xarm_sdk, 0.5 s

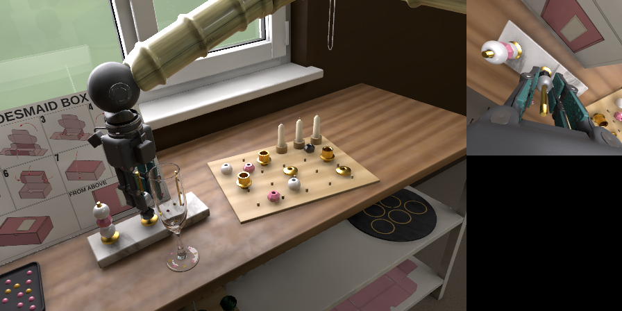R 760 120 857, 0 0 -100, 12 -99 0, 27. Camera 207 423 1286, 59 -62 -51, -75 -65 -8
arm.set_servo_cartesian([760.2, 119.8, 857.2, 179.9, 0.1, 7.0])
arm.set_gripper_position(205)

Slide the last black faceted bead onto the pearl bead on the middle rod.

arm.set_servo_cartesian([760.3, 119.6, 850.6, 179.9, 0.3, 6.9])
arm.set_gripper_position(309)
